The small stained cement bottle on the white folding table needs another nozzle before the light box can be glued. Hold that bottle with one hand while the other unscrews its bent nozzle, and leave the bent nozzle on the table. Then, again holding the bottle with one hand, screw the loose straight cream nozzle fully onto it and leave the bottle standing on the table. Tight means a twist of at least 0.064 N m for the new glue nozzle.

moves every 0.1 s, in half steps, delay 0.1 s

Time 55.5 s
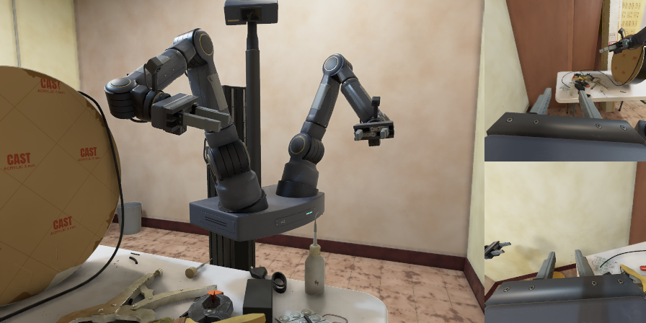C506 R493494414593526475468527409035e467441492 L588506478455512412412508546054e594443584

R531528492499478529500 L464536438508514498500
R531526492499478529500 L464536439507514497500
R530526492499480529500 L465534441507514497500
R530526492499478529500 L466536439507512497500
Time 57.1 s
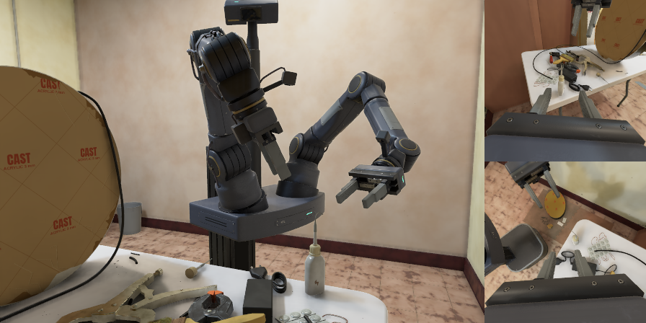C506 R520519404540591513523504403035e480445471 L557538422427536442439502579054e600469521

R530526492488474526500 L465540446506512495500
R531524492485474525500 L466544452505512496500
R531526492485476525500 L466548461505510496500
R531524494485476525500 L466552472504510494500
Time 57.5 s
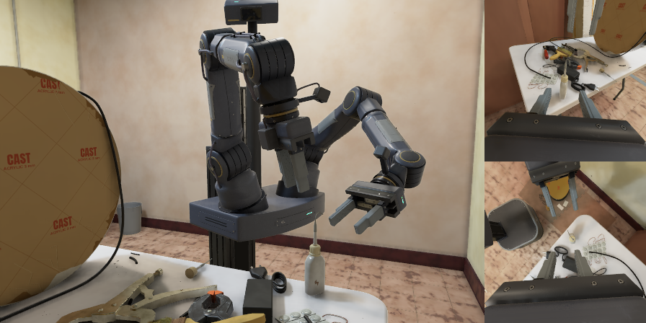C506 R527525402520598510541501409035e487447468 L550547410423541451447501585054e592481508

R528522493486478522500 L470548479502508495500
R526520494487480519500 L475544485503506496500
R518516496491484513500 L483530493502504499500
R513510498494490510500 L489520496502504499500
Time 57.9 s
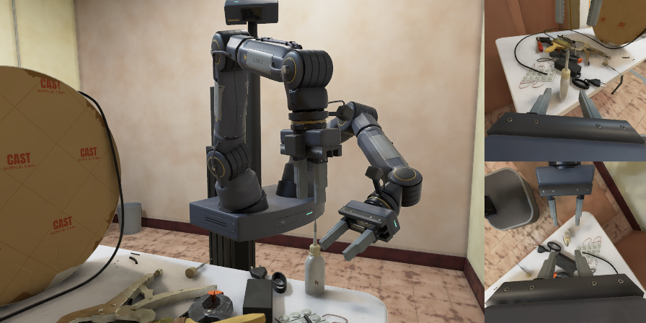C506 R533530400503600502555500416035e495448466 L543557405422545457452500588054e586493500

R506504499495496504500 L495510498
R504500503498498501500 L498504501499500498500
hold
hold
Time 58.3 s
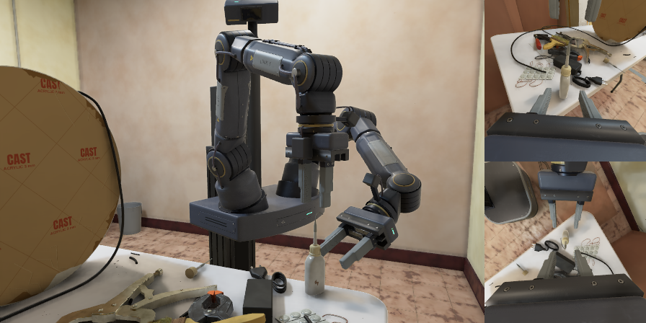C506 R534531400500600500558500418035e497449465 L542560404422546458453500588054e585496498

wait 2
R499496503 L500496504
R500496504
R500496504 L500496504
hold
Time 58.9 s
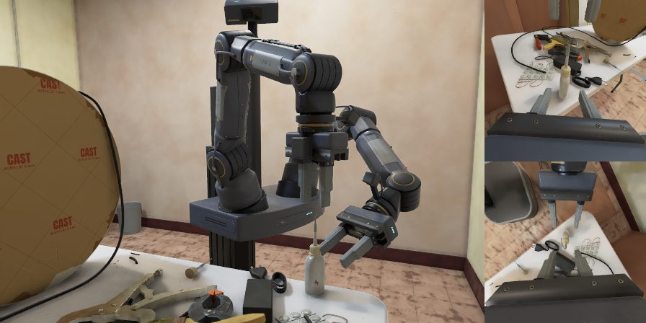C506 R534531400500600500558500418035e497448465 L543559405422546458453500588054e585496499

hold
L499498503500500500488
L496502500
L487510495
L477518489500502500500
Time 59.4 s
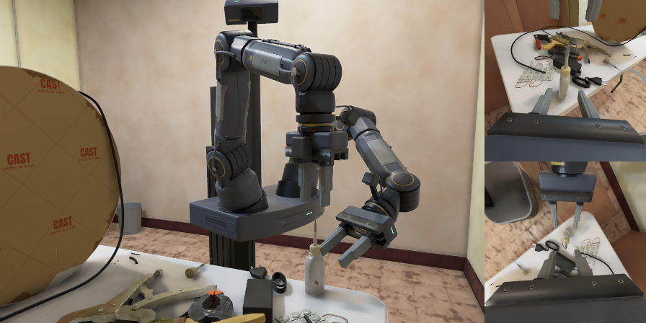C506 R534531400500600500558500418035e497448465 L542560404422546458453500588043e584496499

L468524484500504500500
L465530481
L465528483498502501500
L474520488498502501500
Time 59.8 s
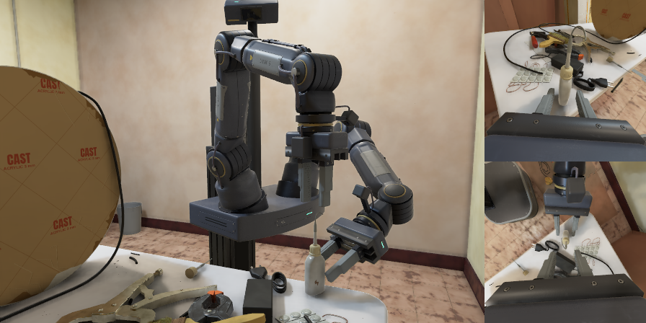C506 R534531400500600500558500418035e497448465 L535566400421546460455500589042e580504495

L483512493
L492504497
L496500502500500500500
hold
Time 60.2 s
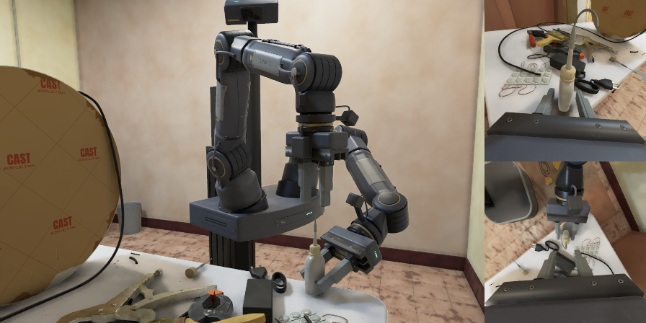C506 R534531400500600500558500418035e497448465 L532569398420545460455500590042e577510494

L501498502500500500476
L501498502
hold
hold
hold
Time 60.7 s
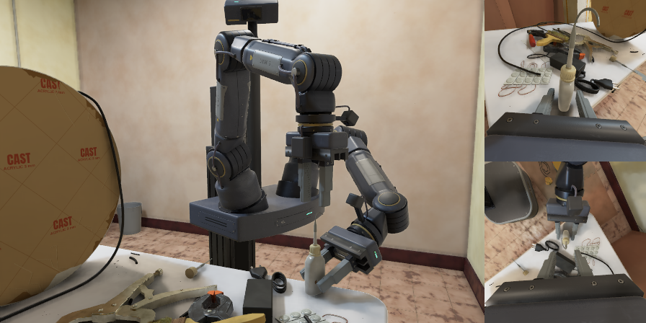C506 R534531400500600500558500418035e497448465 L532569398420545460455500590042e577510494

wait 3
L499498503500500500495
hold
hold
R501512502 L502498504
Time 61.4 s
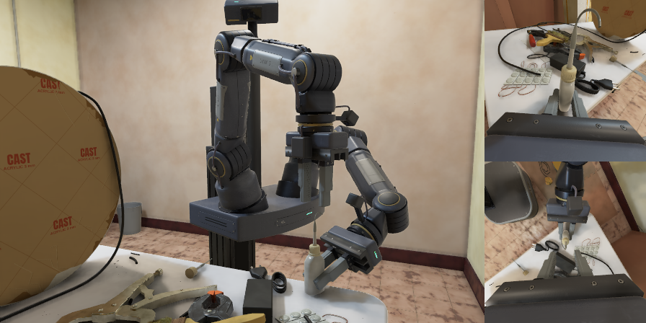C506 R534531400500600500558500418035e497448465 L532569398420545460455500590022e577510494

R501530502500500500496
R501554502
R501570502
R501576502
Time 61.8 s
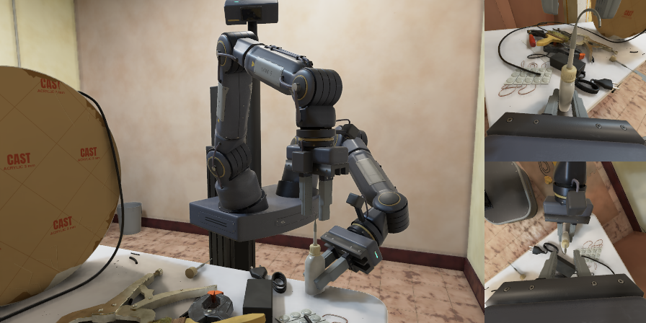C506 R534540400500600500558500418031e498450464 L532569399420545460455500590022e577510494

R499568503
R499546503 L499498503
R499524503
R502510504
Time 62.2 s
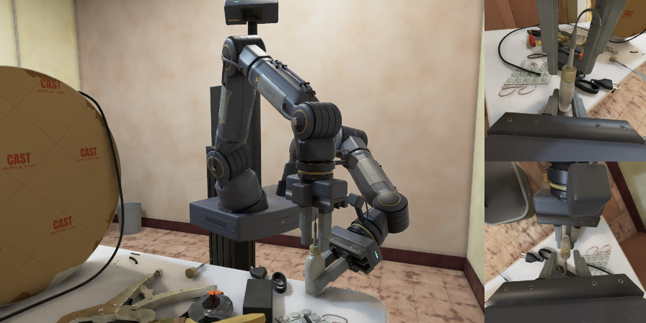C506 R534553399500600500558500418031e502453459 L532569398420545460455500590022e577510494

hold
hold
R501496502498500501482
hold
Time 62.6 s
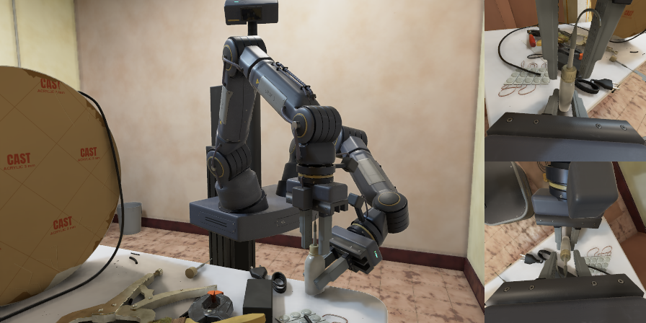C506 R534554400500600500558500418031e502453459 L532569398420545460455500590022e577510494

R499498503500500500500
hold
hold
hold
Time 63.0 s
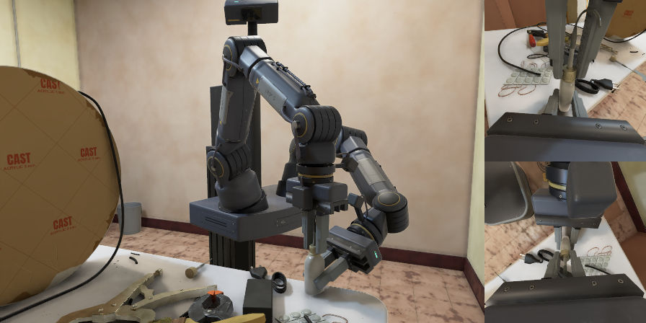C506 R534553400500600500558500418018e502453459 L532569398420545460455500590022e577510494

hold
R501498502500500500494
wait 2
R499498503500478500500
R499498503500452500500
R499496503500426500500
R499496503500404500500
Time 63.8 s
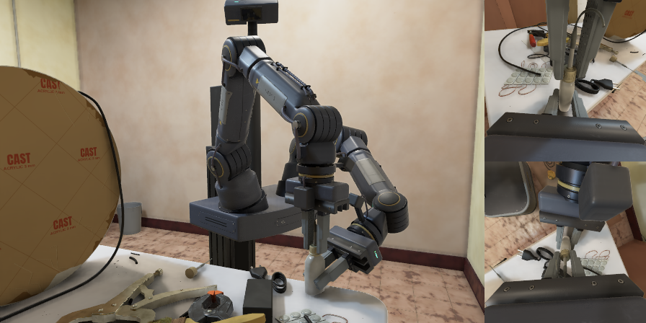C506 R534553400500600500570500429018e502454458 L532569398420545460455500589022e577510494

R499496503500394500500
R501498502500392500500
R501496502500392500500
R501496502500392500500
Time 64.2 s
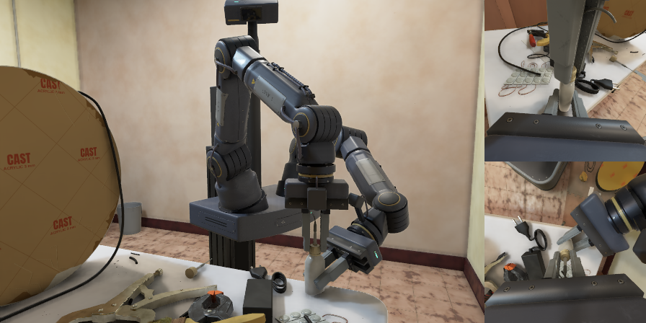C506 R534553400500600500600500494018e497454456 L532569398420545460455500589022e577510494

R501496502499394498500
R501498502499394498500
R501498502500396500500
R501496502500396500500
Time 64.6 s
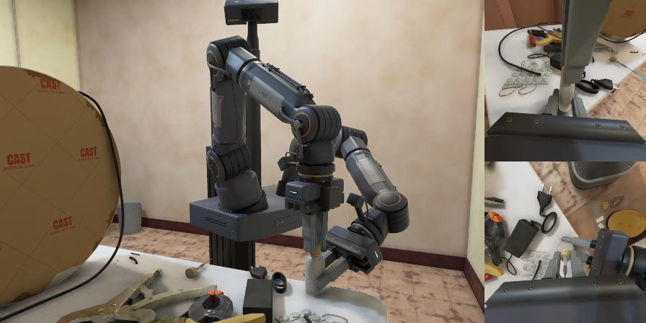C506 R534553400500600500573500568018e493455454 L532569398420546460455500589022e577510494

R502496504500392500500
R502496504500392500500
R502498504500394500500
R502498504500394500500
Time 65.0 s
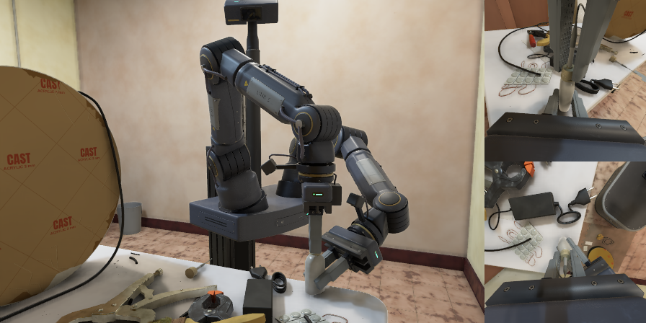C506 R534553400500600500505500600018e489457453 L532569399420545460455500590022e577510494

R502498504502392499500
R502496504502392499500
R500496504500394500500
R500496504500392500500
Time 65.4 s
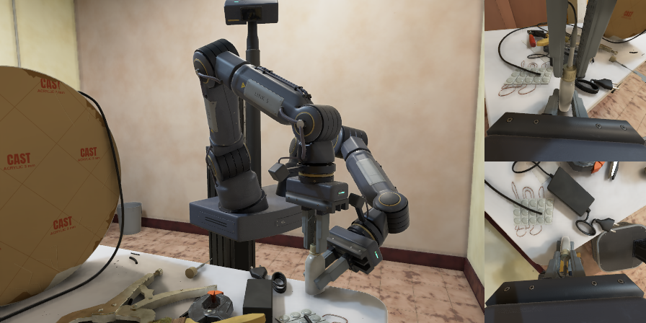C506 R534553399500600500433500574018e486459451 L532569399420545460455499590022e577510494

R500498504502392499500
R502498504502394499500
R500498504500394500500
R500496504500402500540
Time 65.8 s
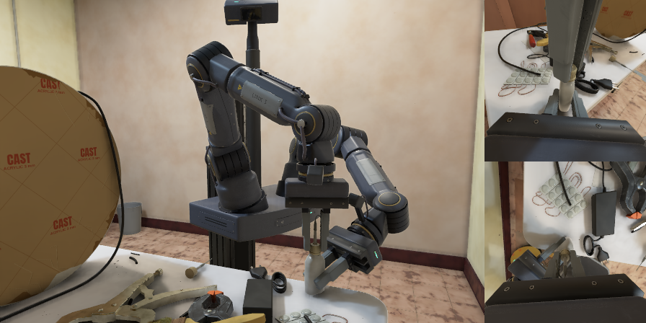C506 R534553399500600500400500504018e482461449 L532569399420545460456500590022e577510494

R500498504500436500540
R502498504500476500540
R500498504500496500540
R499498503500500500533
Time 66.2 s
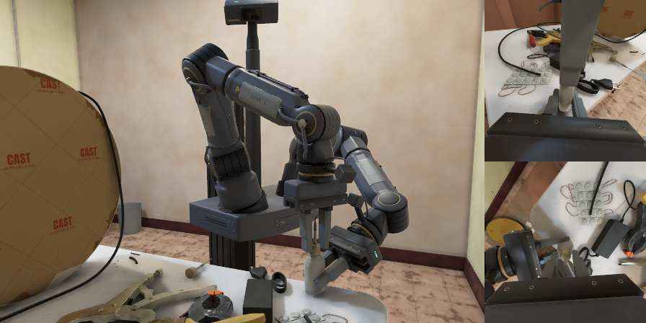C506 R534553400500600499410500457034e480462448 L532569398420545460455500590022e577510494

hold
hold
hold
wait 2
R501498502500544500500
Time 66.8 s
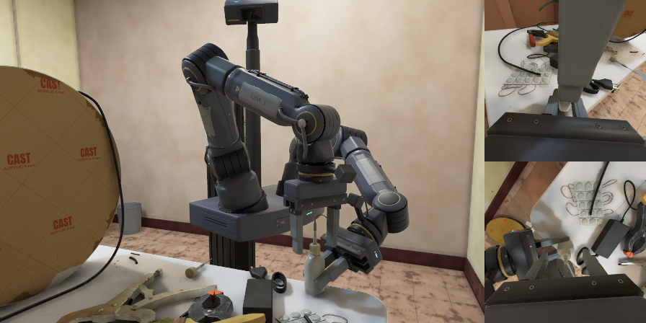C506 R534553400500600500410500457067e480462448 L532569398420545460455500590022e577510494

R501498502500588500500
R501496502500608500500
R499496503500608500500
R499498503500606500500e511496504
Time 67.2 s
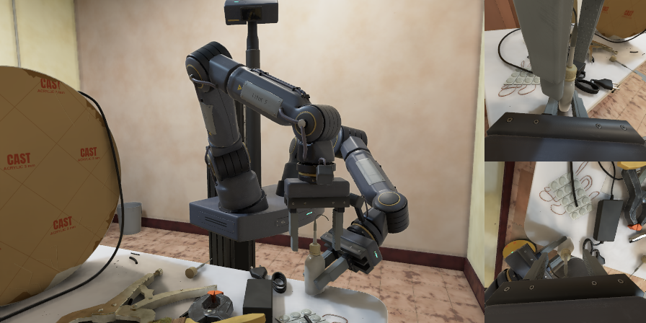C506 R534553400500600500400500507067e483460449 L532569398420545460455500590022e577510494

R499498503500606500500
R499498503500608500500
R501496502500606500500
R501498502500604500500
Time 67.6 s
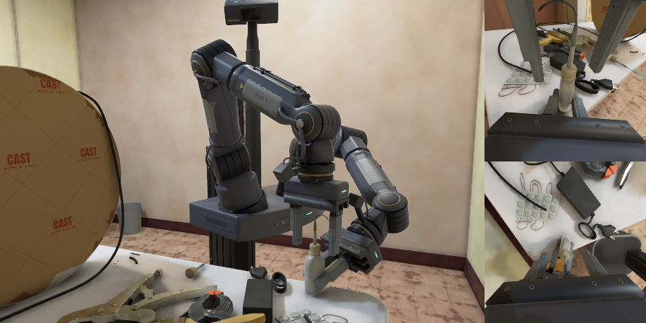C506 R534553400500600500436500576067e485459451 L532569398420545460455500590022e577510494

R501498502500606500500
R499498503500608500500
R499498503500608500500
R499498503500606500500
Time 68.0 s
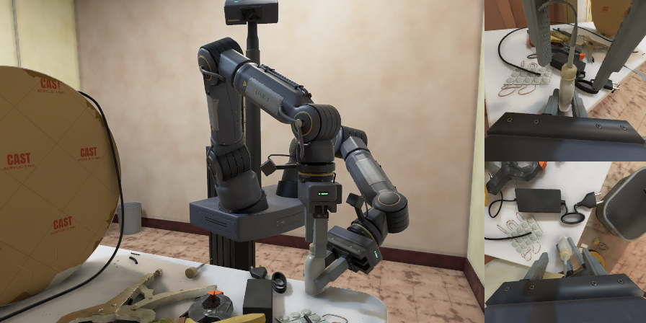C506 R534553400500600500508500600067e489457453 L532569398420545460455500590022e577510494

R501498502500608500500
R501498502501606502500
R502498504501608502500
R500498504500606500500
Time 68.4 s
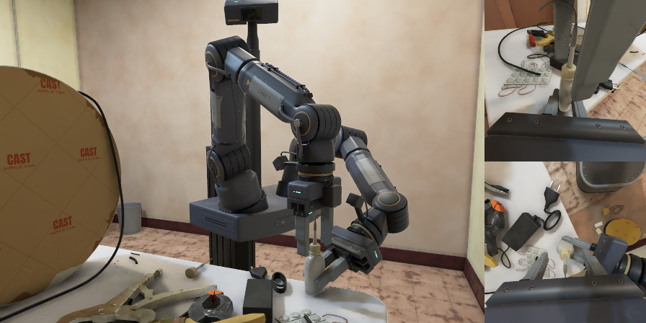C506 R534553399500600500577500564067e493455455 L532569398420545460455500590022e577510494

R499498503500608500500
R499498503498606501500
R501498502498604501500
R501498502500606500500
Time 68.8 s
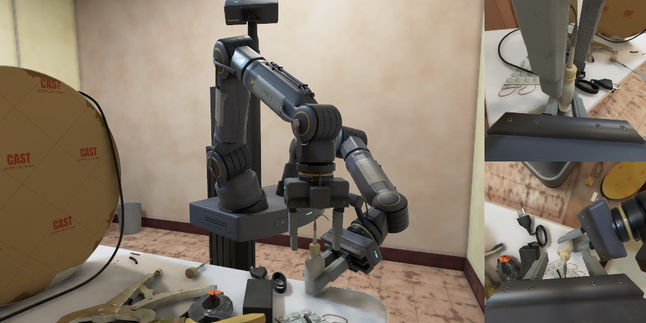C506 R534553400500600500600500490067e498454457 L532569398420545460455500590022e577510494

R501498502500606500500
R499498503500608500500
R499498503500606500500
R499498503500606500500
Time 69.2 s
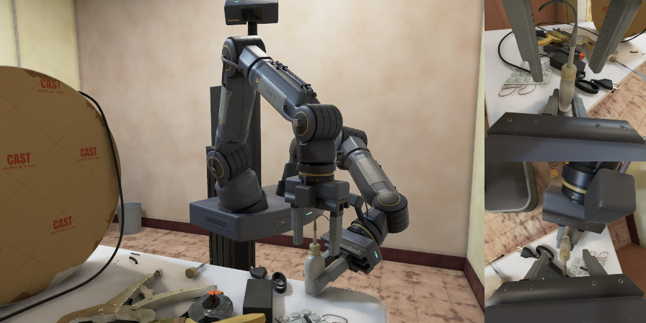C506 R534553400500600500563500422067e503453459 L532569398420545460455500590022e577510494

R501498502498604501500
R499498503498606501500
R500498504500604500462e521500508
R501498502500606500500
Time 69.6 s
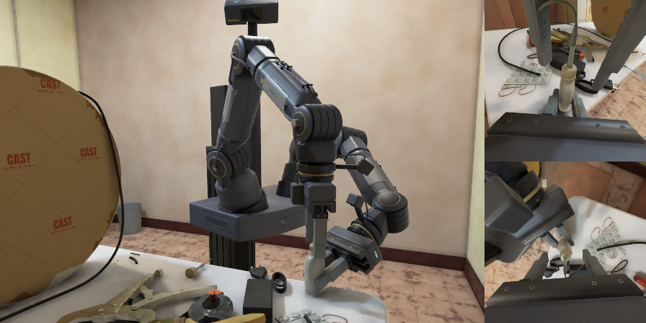C506 R534553400500600500489500401067e508453462 L532569398420545460455500590022e577510494

R501498502500600500500
R501498502498562501500
R499498503498522501500
hold
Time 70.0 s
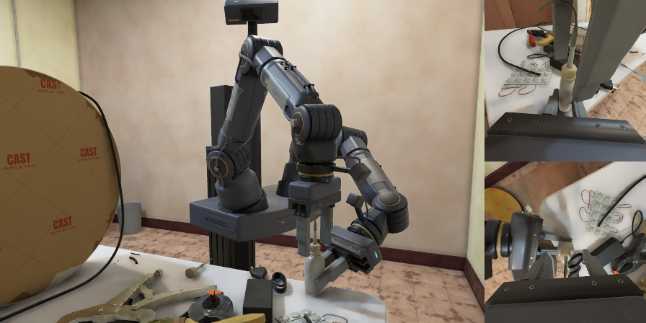C506 R534553400500600500431500428067e513453463 L532569398420545460455500590022e577510494

hold
R499498503500500500460
R499498503500500500465
hold
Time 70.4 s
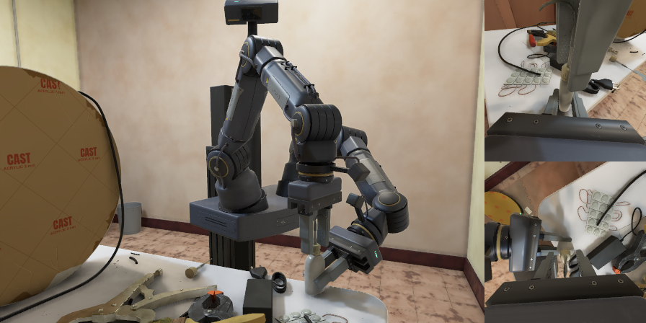C506 R534553400500600500429500429036e513453464 L532569398420545460455500590022e577510494

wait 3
R501498502500500500495
hold
hold
R502498504500456500500
R502498504500412500500
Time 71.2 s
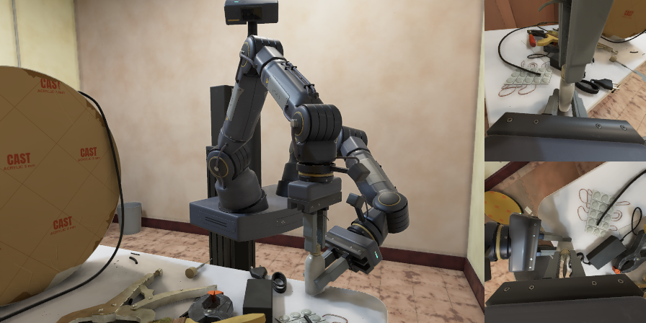C506 R534553400500600500429500429019e513453463 L532569398420545460455500590022e577510494

R499498503499396498500
R499498503499394498500
R499498503500394500500
R502496504500394500500
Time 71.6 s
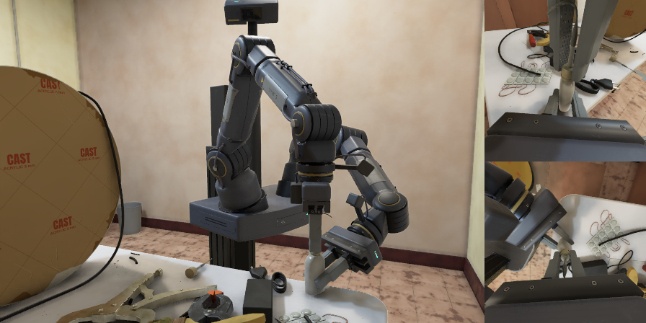C506 R534553400500600500492500400019e507453461 L532569398420546460455500590022e577510494

R502496504500394500500
R502498504500394500500
R501498502502394499500
R499496503502394499500
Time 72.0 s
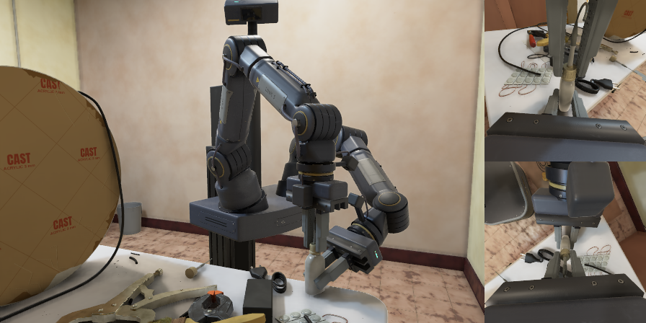C506 R534553400500600499565500424019e502453459 L532569399420545460455500590022e577510494

R499496503500394500500
R500498504500392500500
R502498504500392500500
R502496504500394500500
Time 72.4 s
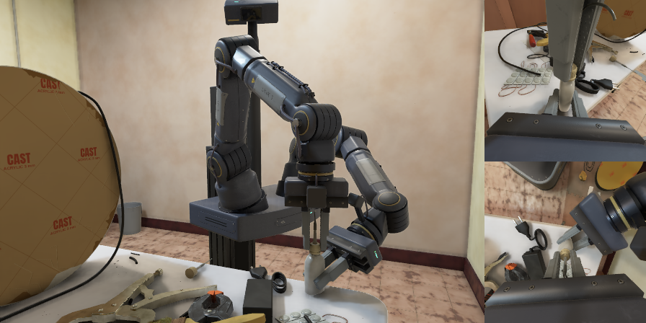C506 R534553399500600500600500494019e497454457 L532569399420545460456500590022e577510494

R502496504500396500500
R500498504500392500500
R499498503502394499500
R499498503502394499500
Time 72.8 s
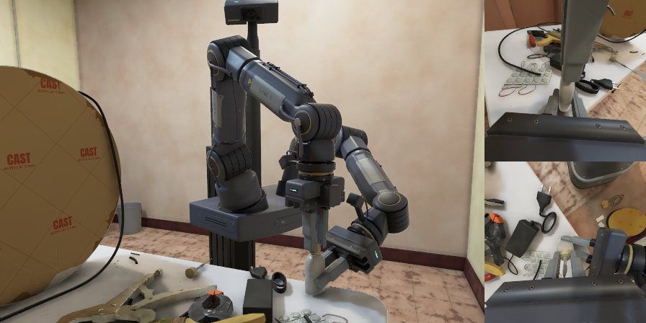C506 R534552400500600499575501566019e493455455 L532569399420545460456500590022e577510494

R501496502500396500500
R500496504500392500500
R500498504500392500500
R499498503500392500500
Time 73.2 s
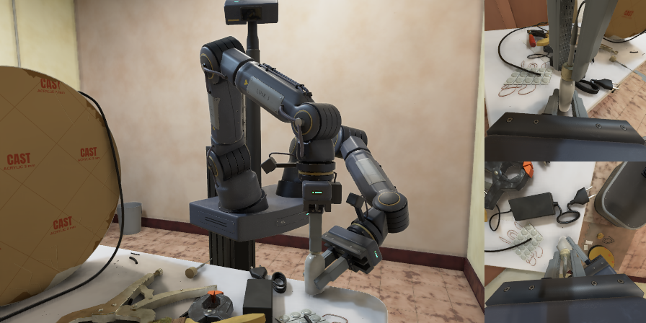C506 R534552400500600500506500600019e489457453 L532569399420545460455500590022e577510494

R501496502500396500500
R501494502500394500500
R500494504500392500500
R500494504500400500500
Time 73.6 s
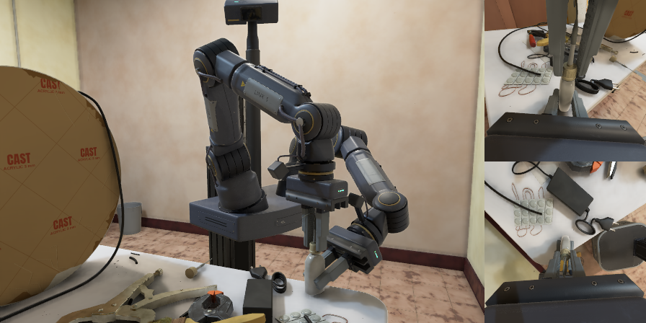C506 R534552399500600500433500574019e486458451 L532568398420545460455500590022e577510494

R501494502500438500500
R501496502
hold
R499498503500500500500
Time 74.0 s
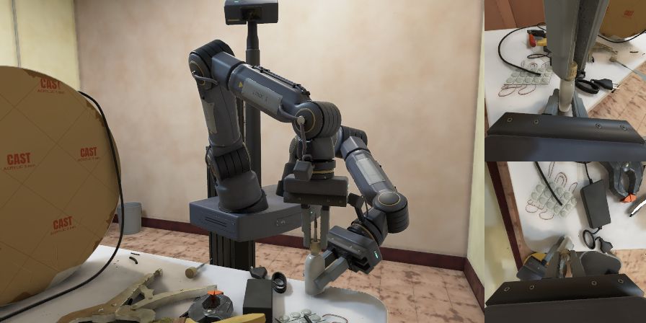C506 R534552400500600500406500535019e484459450 L532569398420545460455500590022e577510494

hold
hold
R499492503
R499486503
R494476505
